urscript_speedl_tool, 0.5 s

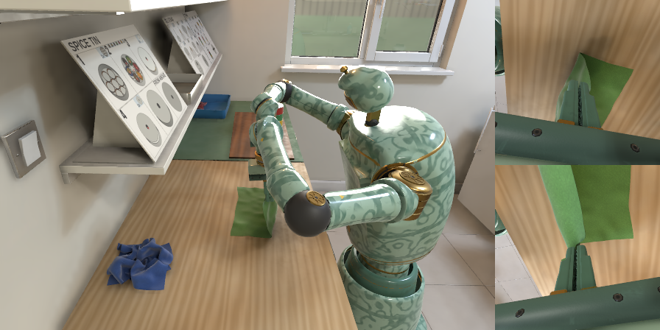R 81 528 1014, 9 100 0, -100 9 2, 2. L 76 527 787, 10 100 1, -100 10 2, 2. Base. Camera 676, 1 47 88, 100 -2 0

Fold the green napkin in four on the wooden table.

speedl(in_tool([0.006, 0.082, 0.030, 0.18, 0.00, 0.02]), a=5) # right
rq_move(247) # right
speedl(in_tool([0.008, 0.083, 0.032, 0.17, 0.01, 0.00]), a=5) # left
rq_move(249) # left
set_base([0.000, 0.000, 0.000])
